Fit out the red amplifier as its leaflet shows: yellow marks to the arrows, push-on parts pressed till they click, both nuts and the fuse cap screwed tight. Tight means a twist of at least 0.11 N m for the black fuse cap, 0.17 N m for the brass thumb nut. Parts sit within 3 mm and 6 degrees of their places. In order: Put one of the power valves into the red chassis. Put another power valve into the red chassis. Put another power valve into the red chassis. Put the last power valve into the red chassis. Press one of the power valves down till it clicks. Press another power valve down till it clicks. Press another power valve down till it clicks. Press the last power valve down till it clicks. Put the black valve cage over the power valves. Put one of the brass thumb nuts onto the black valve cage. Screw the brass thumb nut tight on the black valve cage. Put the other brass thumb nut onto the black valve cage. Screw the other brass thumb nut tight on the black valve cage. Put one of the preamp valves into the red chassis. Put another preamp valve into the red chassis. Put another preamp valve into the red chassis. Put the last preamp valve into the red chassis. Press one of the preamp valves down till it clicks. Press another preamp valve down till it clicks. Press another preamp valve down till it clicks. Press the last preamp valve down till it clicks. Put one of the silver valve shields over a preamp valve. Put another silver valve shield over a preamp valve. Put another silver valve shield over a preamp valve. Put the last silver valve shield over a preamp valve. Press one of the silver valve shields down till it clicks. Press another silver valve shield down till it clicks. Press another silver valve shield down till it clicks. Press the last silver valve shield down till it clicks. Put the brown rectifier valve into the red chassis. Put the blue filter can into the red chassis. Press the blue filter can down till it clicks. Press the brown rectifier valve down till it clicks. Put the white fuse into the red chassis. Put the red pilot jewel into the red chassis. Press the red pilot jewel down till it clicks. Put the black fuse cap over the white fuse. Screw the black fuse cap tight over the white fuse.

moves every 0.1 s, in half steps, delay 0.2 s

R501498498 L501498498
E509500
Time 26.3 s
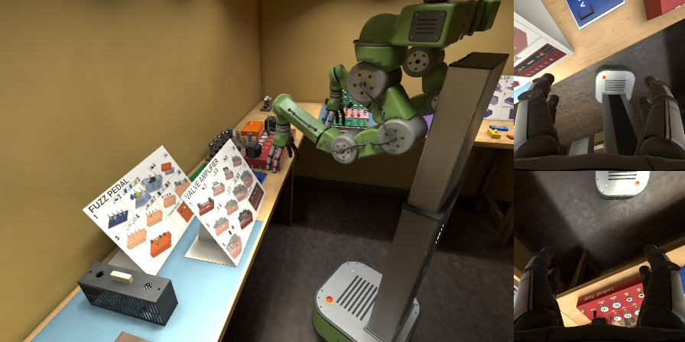C531 R588628572500600500429500430126t518426647i518574647m482574647r482426647e639593521 L520640506500600500571500570126t518574647i518426647m482426647r482574647e571597451

L501500498 E532502
E566504
E600506
E626507
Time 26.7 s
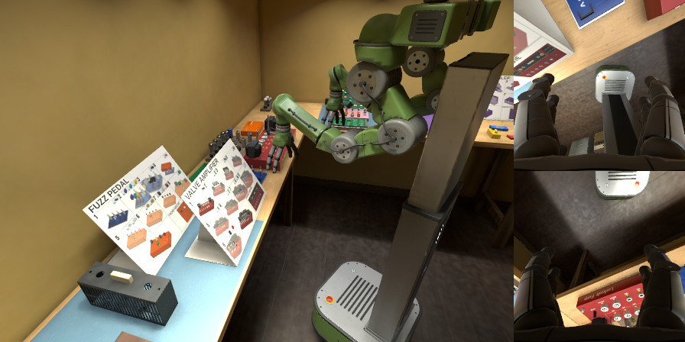C531 R588628572500600500429500430126t518426647i518574647m482574647r482426647e639593521 L520640506500600500571500570126t518574647i518426647m482426647r482574647e571597451

E640507
E639507
E623506
E595505
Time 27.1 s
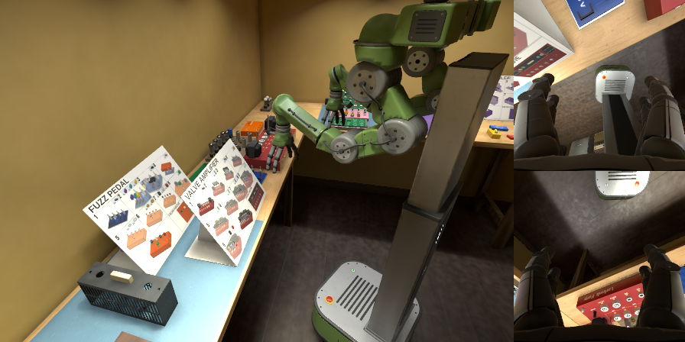C531 R588628572500600500429500430126t518426647i518574647m482574647r482426647e639593521 L520640506500600500571500570126t518574647i518426647m482426647r482574647e571597451

E558503
hold
hold
hold
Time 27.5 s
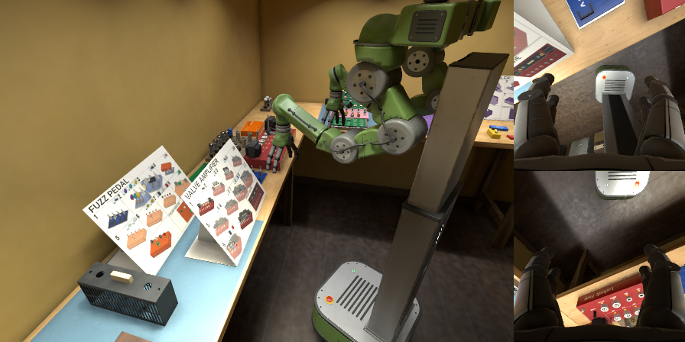C531 R588628572500600500429500430126t518426647i518574647m482574647r482426647e639593521 L520640506500600500571500570126t518574647i518426647m482426647r482574647e571597451

hold
R502500498
hold
R502498498 L502498498
R502488498e500490500 L502488498e500490500
R502476498e500478500 L502476498e500476500
R502468498e500470500 L502468498e500470500
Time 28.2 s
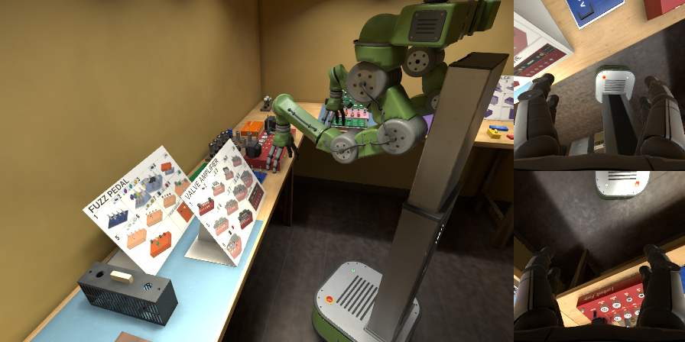C531 R588628572500600500429500430126t518426647i518574647m482574647r482426647e639593521 L520640506500600500571500570126t518574647i518426647m482426647r482574647e571597451

R502476498e500476500 L502474498e500476500
hold
R500498500
R500498500
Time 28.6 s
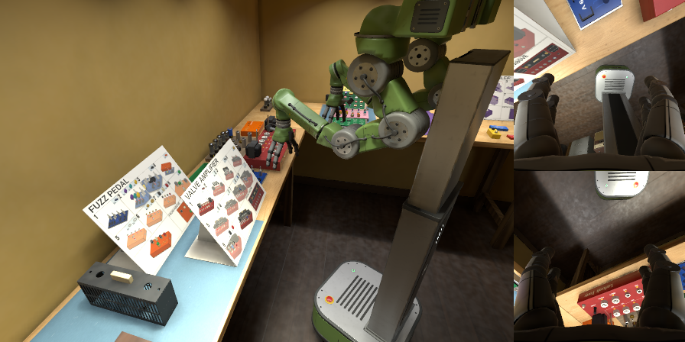C531 R589623572500600500429500430126t518426647i518574647m482574647r482426647e639588521 L520635506500600500571500570126t518574647i518426647m482426647r482574647e571592451

hold
hold
R502498496t500504500i500496500m500496500r500504500 L490496493500496500500
R500498492t500509500i500491500m500491500r500509500 L479492485500492500500
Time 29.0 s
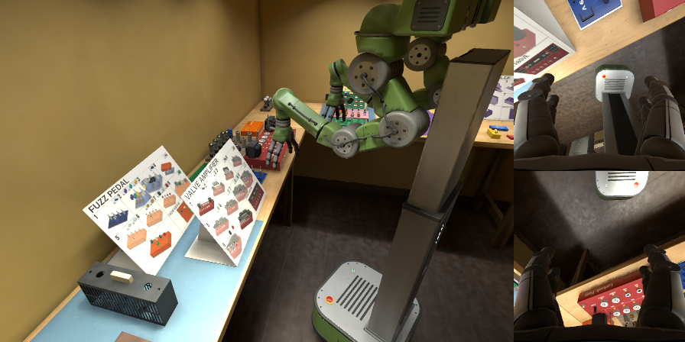C531 R588622572500600500429500430126t518426647i518574647m482574647r482426647e639587521 L520635506500600500571500570126t518574647i518426647m482426647r482574647e571591451

R501498490502500502500t500512500i500488500m500488500r500512500 L459488474500484500500
R499496486t500510500i500489500m500489500r500511500 L442482461500478500500
R499494482504500502500t500507500i500489500m500489500r500511500 L425480442500470500500
R497494478504500504500t500506500i500489500m500489500r500511500 L416478421500464502500
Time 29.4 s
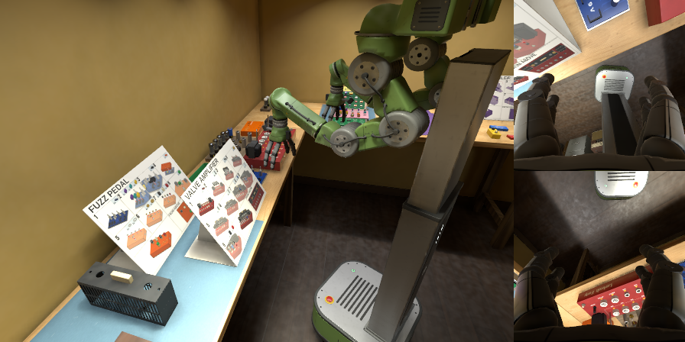C531 R588622571500600500429500430115t518435647i518565647m482565647r482435647e640588520 L515634503500600500567500574126t518574647i518426647m482426647r482574647e569591451

R497494476504500504500t500505500i500489500m500489500r500511500 L413478399500458502500
R499494474504500504500t500506500i500489500m500489500r500511500 L414478381500454502500
R500494472504500504500t500507500i500491500m500491500r500509500 L424482358500450500500
R500494470504500504500t500508500i500496500m500496500r500504500 L437486340498448502500
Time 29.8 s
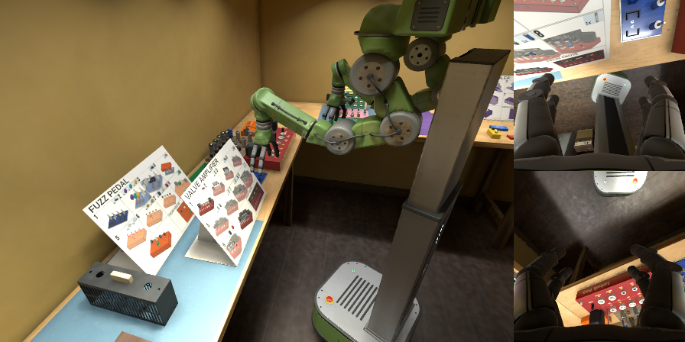C531 R587621567497600503429500430093t518444647i518552647m482552647r482448647e642589518 L498629487500600501546499589126t518574647i518426647m482426647r482574647e563588451

R500494470504500504500t500509500i500497500m500497500r500503500 L457490325498446502500
R500492470504500504500t500501500i500494500m500494500r500506500 L478496317498444502500
R502492470504500504500t500513499i500474496m500474496r500526496 L502498312498442500500
R502492470506500504500t500501500i500500499m500500499r500500499 L522500311496442500500
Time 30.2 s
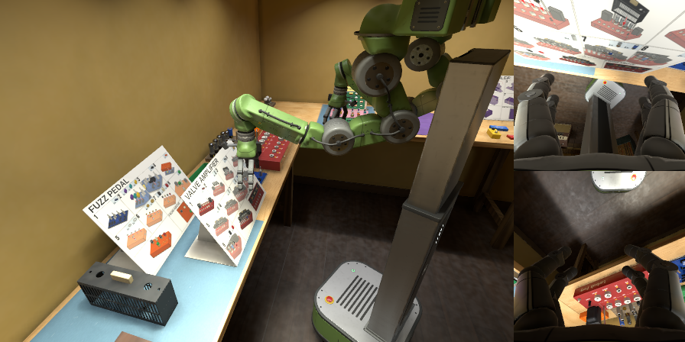C531 R587620561494600506429500430076t518453647i518545647m482545647r482455647e645591514 L484627455500600501510499599126t518574647i518426647m482426647r482574647e558586445

R504494470506500506500t500504500i500498500m500498500r500502500 L540500318496444500500
R504494472504500506500t500497500i500513501m500513501r500487501 L555500329498446500500
R503494474504500504500e521500489 L569498344498448500500
R503494476504500504500 L578498358496450500500
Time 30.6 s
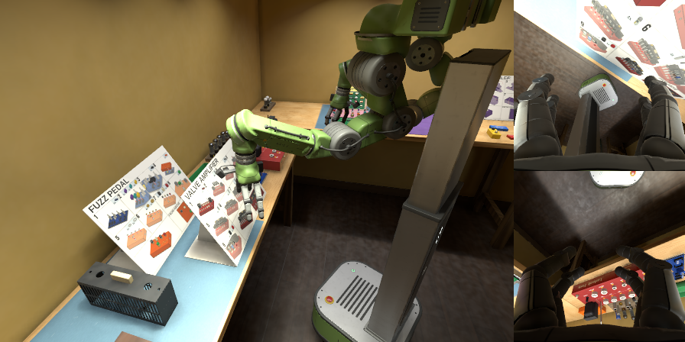C531 R586619556491599510429501430058t518459647i518533646m482533646r482467646e649594512 L486627421500600501474499597126t518574647i518426647m482426647r482574647e558585437

R505494480 L581500378496456500500
R505496482502500502500 L580500396498460500500
R503496486502500502500 L573498418498468498500
R503498488502500502500 L562498437498474498500
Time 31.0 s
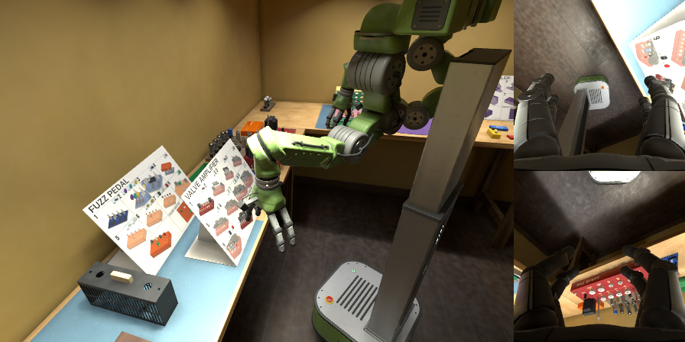C531 R587617550487598513429500430069t518457647i518542646m482542646r482458646e653594510 L502627386499600501438499578126t518574647i518426647m482426647r482574647e561585431

R502498492502500502500 L544500458496482498500
R502498496 L531500476498488498500
L517500489498494500500
R502500500
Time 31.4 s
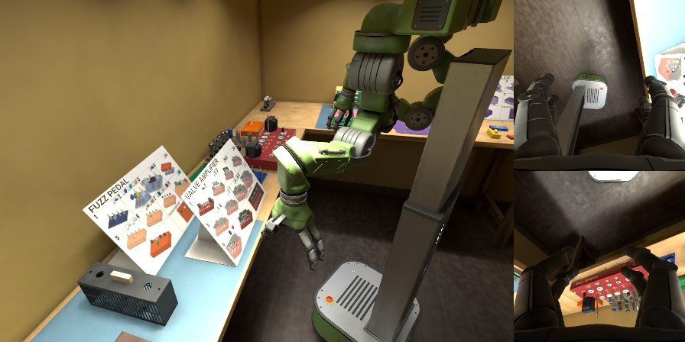C531 R587617547486598515429500430070t518457647i518542646m482542646r482458646e655595509 L515627372500600501424499565126t518574647i518426647m482426647r482574647e564585427

hold
hold
hold
hold
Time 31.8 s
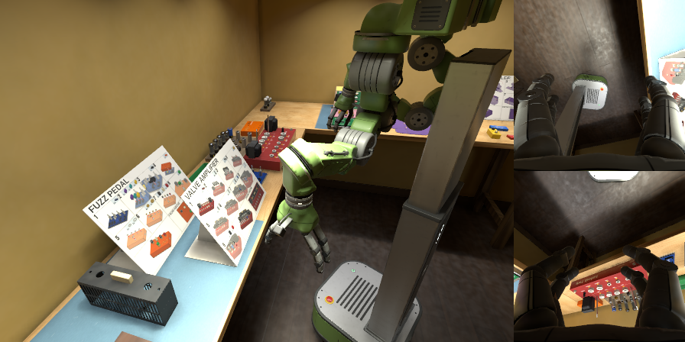C531 R587617547486598515429500430070t518457647i518542646m482542646r482458646e655595509 L517627370500600500422500562126t518574647i518426647m482426647r482574647e564585427

L502496502
R504500502
hold
hold
hold
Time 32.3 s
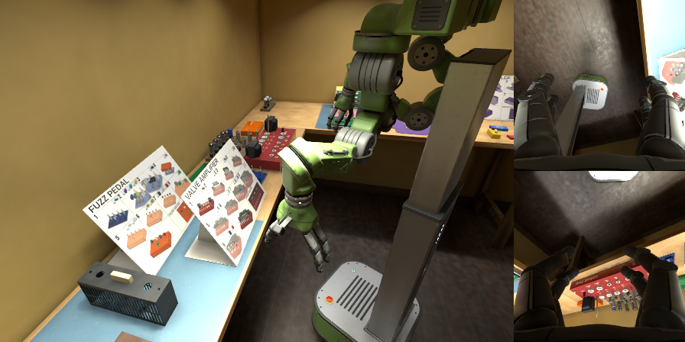C531 R587617547486598515429500430070t518457647i518542646m482542646r482458646e655595509 L517627370500600500422500562126t518574647i518426647m482426647r482574647e564585427

B502499501
B507496506
B516491513
B525485519
B534480525
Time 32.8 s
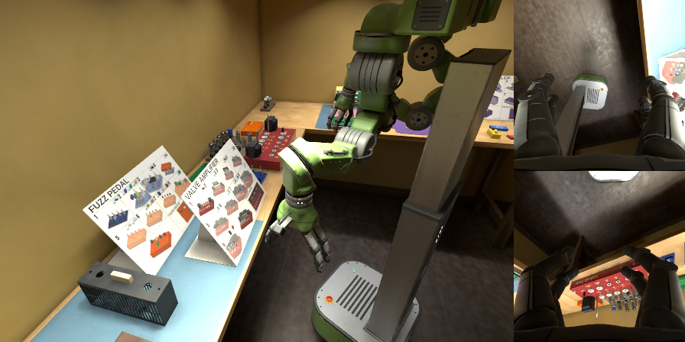C531 R587616547486598515429500429070t518457647i518542646m482542646r482458646e655595510 L517627370500600500422500562126t518574647i518426647m482426647r482574647e564585428

B541477531
B547474536
B552471540
B557469544
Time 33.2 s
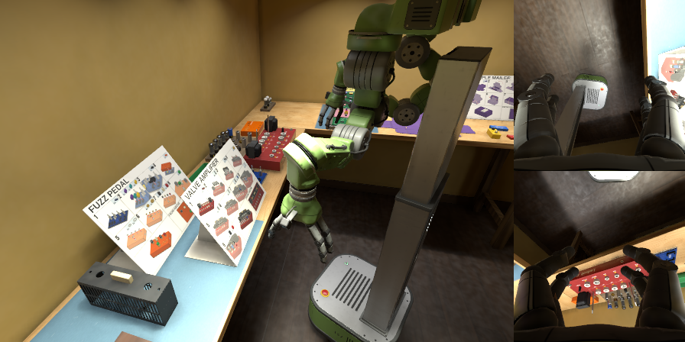C531 R577616559484598514434500425070t518457647i518542646m482542646r482458646e647595526 L520626378499600500417500556126t518574647i518426647m482426647r482574647e563585439

B560468546
B562467547
B563466548
B562466547
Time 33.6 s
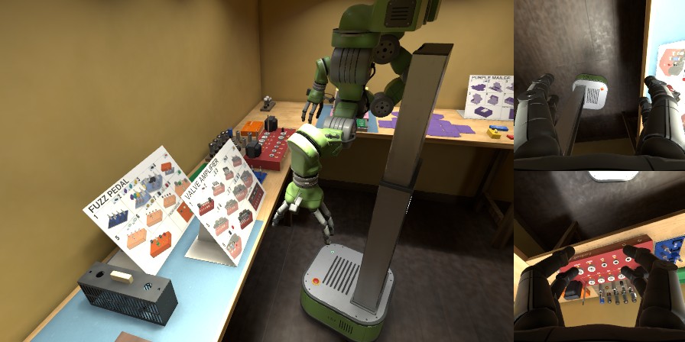C531 R561616575483598512443500418070t518457647i518542646m482542646r482458646e632595554 L523627389500600500412500547126t518574647i518426647m482426647r482574647e559585456

B560467546
B556469544
B552472541
B547474536
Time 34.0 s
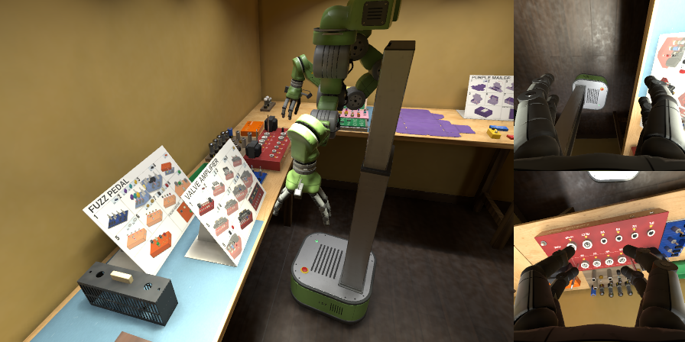C531 R533617596482598509456500410070t518457647i518542646m482542646r482458646e610595582 L525626406500600500406500533126t518574647i518426647m482426647r482574647e551585475

B540477530
B532481525
B524486519
B516491513
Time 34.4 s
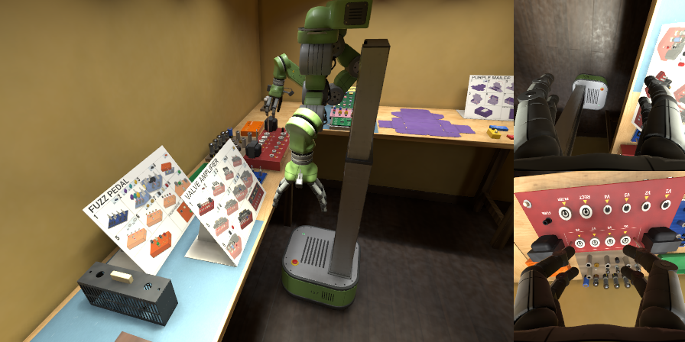C531 R512617607481598507466500406070t518457647i518542646m482542646r482458646e591595602 L525626418500600500403500522126t518574647i518426647m482426647r482574647e544585489

B508496506
hold
hold
hold
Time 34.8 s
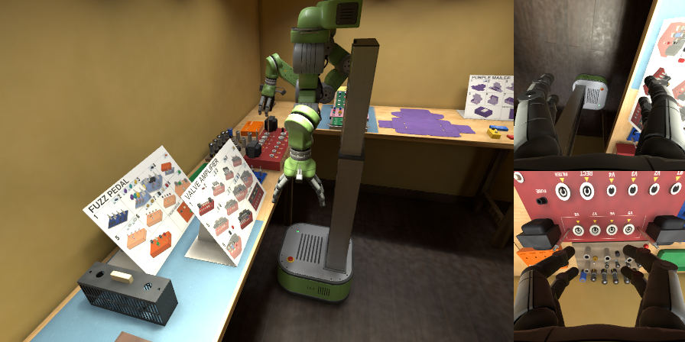C531 R504617611481598506470500405070t518457647i518542646m482542646r482458646e583595608 L525626422500600499402500518126t518574647i518426647m482426647r482574647e541585494

hold
hold
hold
E488504
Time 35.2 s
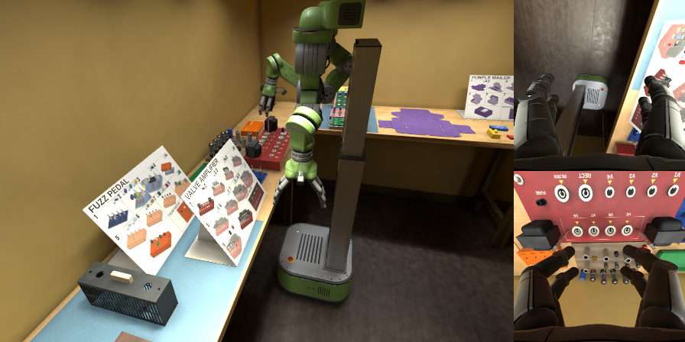C531 R505616609480598507470500405070t518457647i518542646m482542646r482458646e583595608 L526627421500600500402500518126t518574647i518426647m482426647r482574647e541585494

E464510
E431519
E398528
E371536
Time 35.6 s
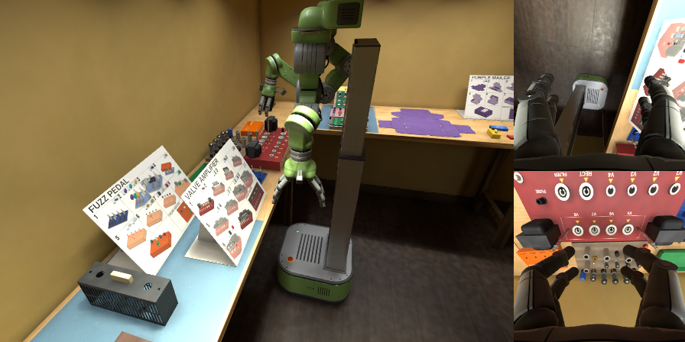C531 R505617610480598506470500405070t518457647i518542646m482542646r482458646e583595608 L525627421500600500402500518126t518574647i518426647m482426647r482574647e541585494

E356540
E353541
E364538
E386531
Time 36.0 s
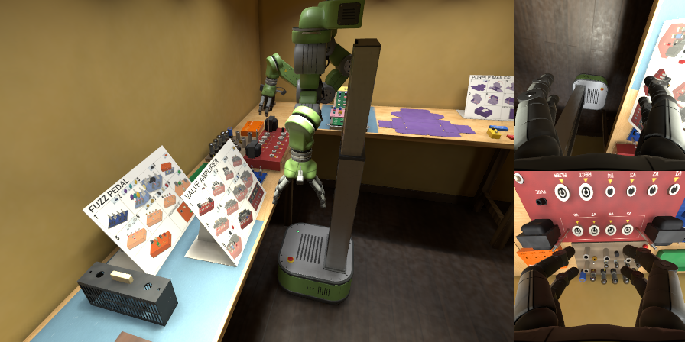C531 R505617610480598506470500405070t518457647i518542646m482542646r482458646e583595608 L525627421500600500402500518126t518574647i518426647m482426647r482574647e541585494

E419522
hold
hold
hold
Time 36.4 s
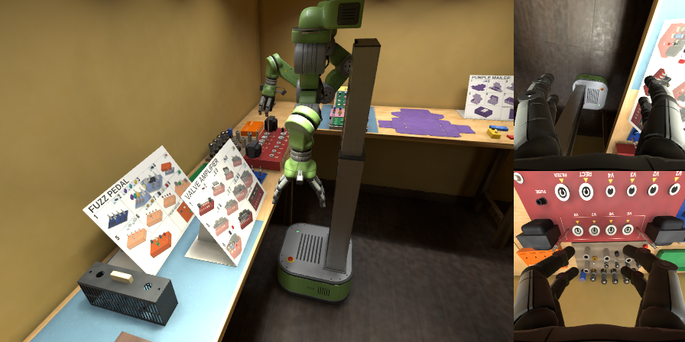C531 R505617610480598506470500405070t518457647i518542646m482542646r482458646e583595608 L525627421500600500402500518126t518574647i518426647m482426647r482574647e541585494

hold
hold
hold
hold
R485496495499504498500t500504500i500495500m500495500r500505500
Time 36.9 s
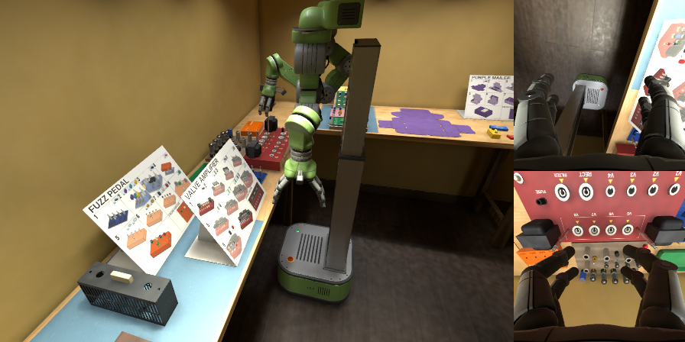C531 R505617610480598506470500405070t518457647i518542646m482542646r482458646e583595608 L525627421500600500402500518126t518574647i518426647m482426647r482574647e541585494

R465494489498508497500t500510500i500490500m500490500r500510500
R435504480495514496500t500512500i500488500m500488500r500512500e432490498
R412518474494518494500t500512500i500488500m500488500r500512500e412492497
R393530467494522494500t500505500i500496500m500496500r500504500e397494492
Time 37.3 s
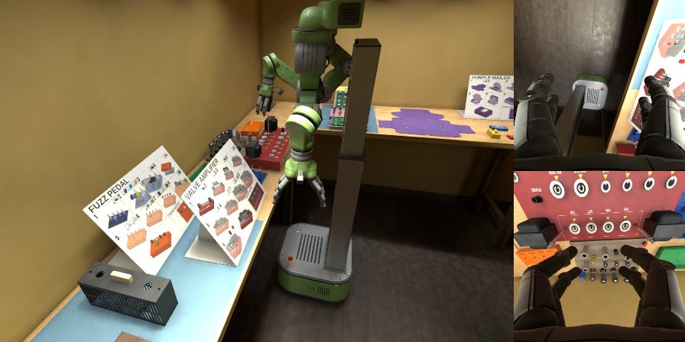C531 R500616608482598506466500406058t518463647i518537646m482537646r482463646e579594608 L526627421500600500402500518126t518574647i518426647m482426647r482574647e541585494

R385538462492526495500t500511498i500485497m500485497r500515497e391494489
R382540461492526495500t500502500i500498500m500498500r500502500e388496484
R382540461492526495500t500504500i500496500m500496500r500504500
R384540463495526496500t500513496i500482495m500482495r500518495
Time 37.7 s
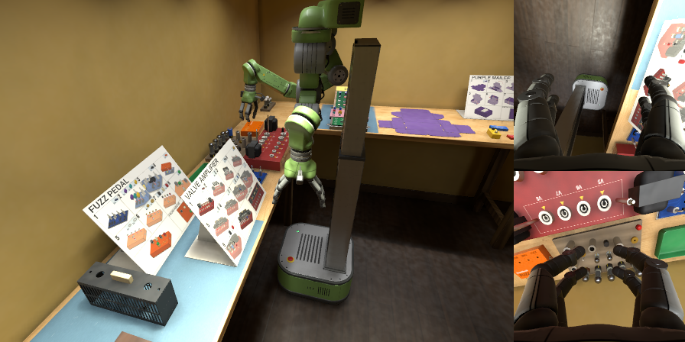C531 R478623601489599504451498413034t518475646i518525646m482525646r482475646e558592606 L525627421500600500402500518126t518574647i518426647m482426647r482574647e541585494

R384542463495526496500t500501500i500499501m500499501r500501501
R385544462493526497500t500509497i500487496m500487496r500513496
R386544464493526497500t500493503i500509503m500509503r500491503
R398544468495522496500t500495502
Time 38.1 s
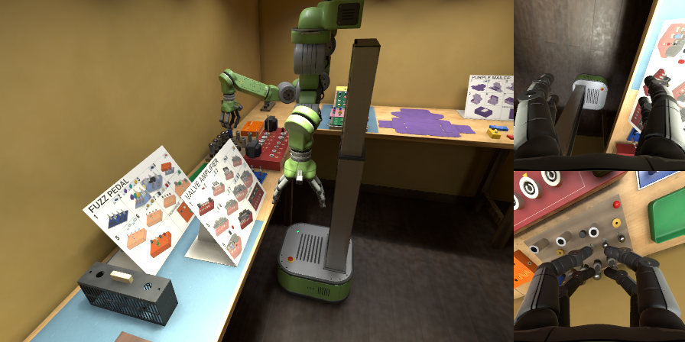C531 R453632593496600503435499424019t518481645i518516645m482516645r482484645e532591602 L525627421500600500402500519126t518574647i518426647m482426647r482574647e541585494

R416544473496518498500t500494502
R445538481497514499500
R470530491497508502500i500502500m500502500
R491518497498504504500
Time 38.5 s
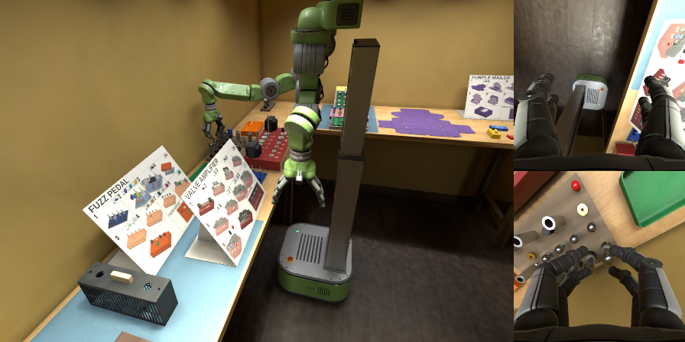C531 R435641586501600501425501433030t518477647i518522647m482522647r482478647e511584598 L525627421500600500402500519126t518574647i518426647m482426647r482574647e541585494

R500510500
hold
hold
hold
